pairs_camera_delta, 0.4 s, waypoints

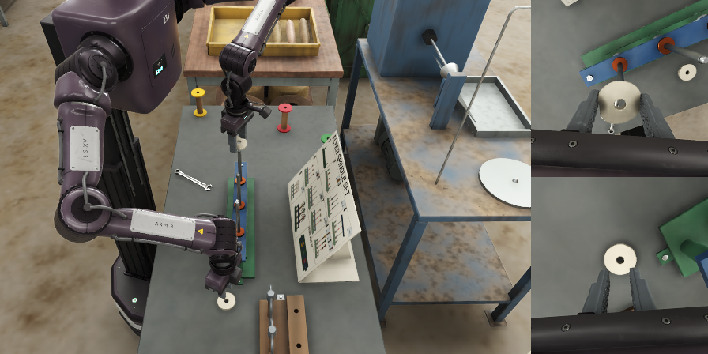R -109 304 1169, -3 69 72, 43 -64 63, 24. L -82 -102 1305, -3 70 72, -46 63 -63, 48. Base. Camera 1124, 2 -70 -72

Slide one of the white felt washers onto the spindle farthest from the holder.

R: position x=+0 y=+0 z=+0 | L: position x=+1 y=+27 z=+27 rotation rx=-1.6 ry=+2.1 rz=-2.0 | base forward=+0 left=+0 turn_left=+0.0
